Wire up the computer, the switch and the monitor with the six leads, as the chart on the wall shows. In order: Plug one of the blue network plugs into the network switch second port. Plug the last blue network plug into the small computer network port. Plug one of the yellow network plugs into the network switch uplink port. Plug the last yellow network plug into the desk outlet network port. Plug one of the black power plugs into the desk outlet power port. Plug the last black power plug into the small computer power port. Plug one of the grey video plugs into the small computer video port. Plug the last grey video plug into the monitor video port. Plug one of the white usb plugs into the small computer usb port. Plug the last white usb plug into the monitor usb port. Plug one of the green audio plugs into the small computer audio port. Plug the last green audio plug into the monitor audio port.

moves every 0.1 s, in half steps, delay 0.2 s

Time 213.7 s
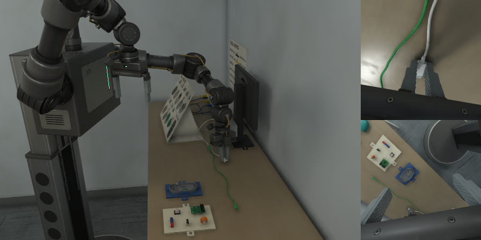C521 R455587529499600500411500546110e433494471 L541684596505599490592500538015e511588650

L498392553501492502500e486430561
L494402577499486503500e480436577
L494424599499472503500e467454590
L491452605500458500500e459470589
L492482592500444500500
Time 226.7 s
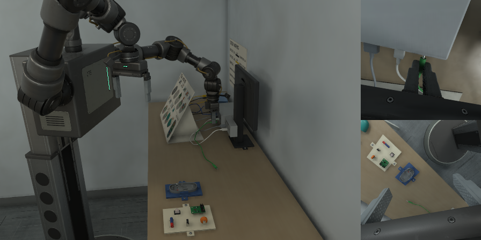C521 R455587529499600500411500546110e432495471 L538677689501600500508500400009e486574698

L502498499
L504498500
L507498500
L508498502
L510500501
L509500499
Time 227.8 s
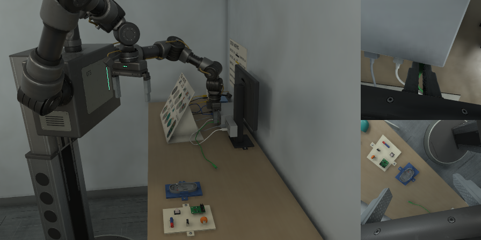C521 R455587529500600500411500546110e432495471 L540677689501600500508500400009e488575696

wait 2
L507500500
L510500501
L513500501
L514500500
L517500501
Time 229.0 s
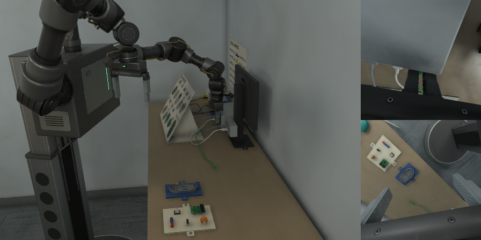C521 R455587529500600500411500546110e432495471 L543677689500600500508500400009e491575693

L533500503
L506506501500500500500
hold
L503504501
hold
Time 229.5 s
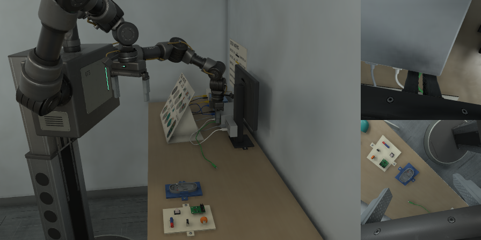C521 R454587529500600500411500546110e432495471 L543677689498600500508500400009e492576691

hold
L504504500
L502502499500500500500
hold
hold
hold
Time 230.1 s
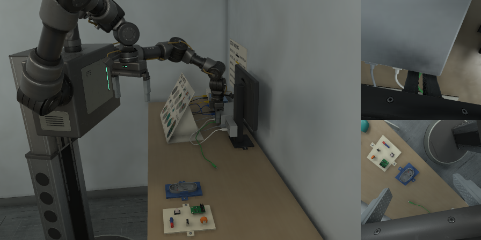C521 R455587529500600500411500546110e432495471 L543677689498600500508500400009e492575692

hold
L500500500
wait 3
R500500500 L500500500500500500510
hold
hold
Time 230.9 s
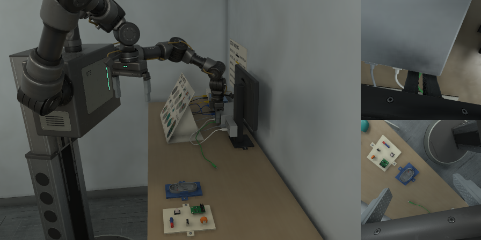C521 R455587529500600500411500546110e432495471 L543677689498600500508500400009e492575692

hold
L500494500
L502480499
L502468499500498500500e494494509
L498464494500494500500
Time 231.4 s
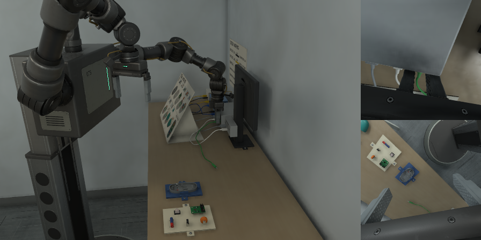C521 R455587529500600500411500546110e433495471 L543676689498600500508500400019e491575692

L494466487500490500500
L491472475498482501500
L487480461499472503500
L482486445499462503500
L480486427499454503500e502490499
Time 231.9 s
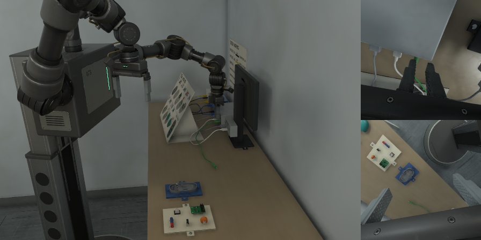C521 R455587529500600500411500546110e433495471 L542669686498600499517500402019e489573695

L480480408499446503500
L484474392499442503500
L486476384498442504500
L489484382497442502500
L487494378497440502500
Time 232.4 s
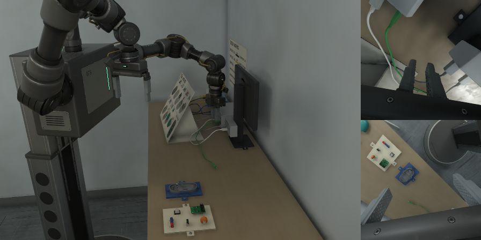C521 R455587529499600499411500546110e433495471 L538664665497600498557500418019e490571694

Re498500501 L485502379497438502500e536508456
L483506376497438502500e539510449
L485508375497438502500e539514442
L487508371498436501500e543520430
Re503500501 L487508371498436501500e543520426
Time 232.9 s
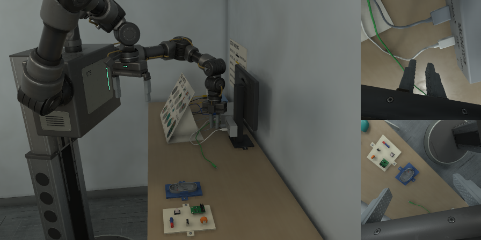C521 R455587529499600499411500546110e432495471 L534663635498600494590500457019e498572684

L485510368496434500500e541522419
L486512372496436500500e538522414
L486506376496438500500e535516409
L487506390497444499500e528510414
L490506417496458498500e519510433
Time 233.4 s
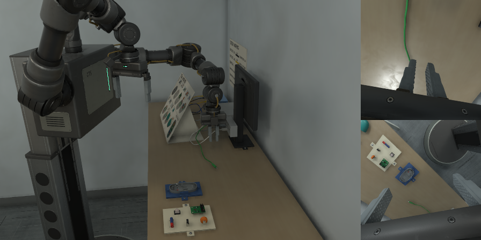C521 R455587529499600499411500546110e432495471 L530666606501600492600500506019e508578664

L494506445497472499500e512508455
L498502475497486499500
hold
hold
hold
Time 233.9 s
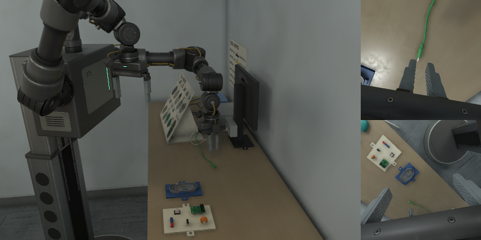C521 R455587529499600500411500546110e432495471 L528667587504599491593500537019e513580650

L501522497
L500544496
L500562493
L500566493
L500564493
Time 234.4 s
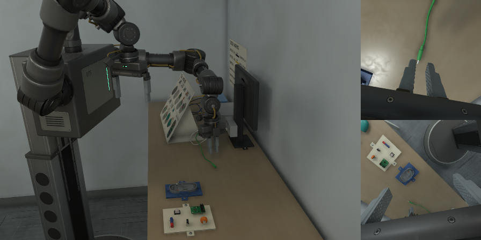C521 R455587529500600500411500546110e432495471 L528672587504599490593500537019e513582649

L501554494
L502540496
L501526497
L500512500
hold
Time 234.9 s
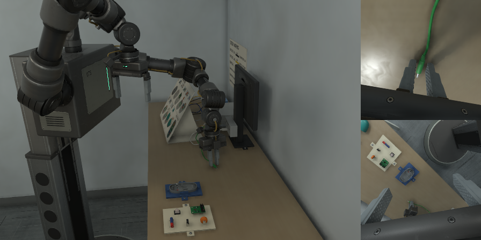C521 R455587529500600500411500546110e432495471 L528685585504599490593500537019e512592646

L500500500
L500500500500500500481
hold
hold
hold
hold
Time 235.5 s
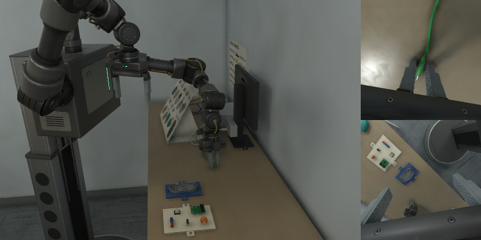C521 R455587529500600500411500546110e432495471 L528687585504599490593500537011e511593645

hold
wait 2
L501478502
L503454508500494500500
L508438531500476500500e501456535
L512440556500456500500
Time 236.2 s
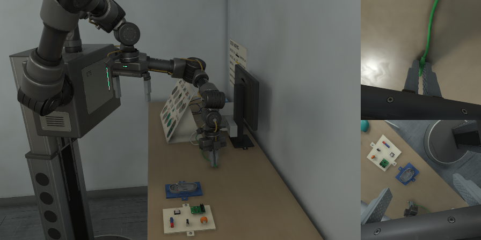C521 R455587529499600500411500546110e432495471 L529684585504599490593500537009e512592646

L517450579498440501500
L521460593498430501500
L522472599500428500500
L524478598500426500500e475484565
L521478598500426500500e476468560
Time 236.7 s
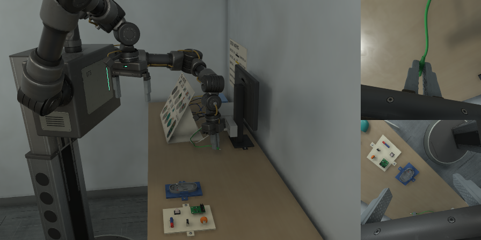C521 R455587529499600500411500546110e432495471 L533671602508599492567500574009e509584660

L520474596500426500500e474466559
L515474587500434500500e475474551
L511478578502442499500
L512492561502456499500
L516508540500470500500
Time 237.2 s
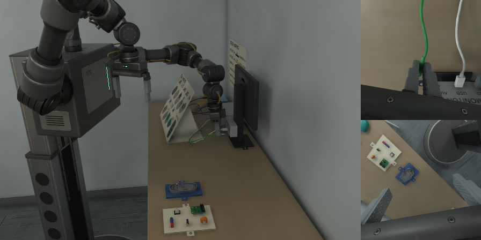C521 R455587529499600500411500546110e433495471 L538666625511599498512501599009e503578675

L518522522500484500500
L519528512
L514520503502498499500
hold
hold
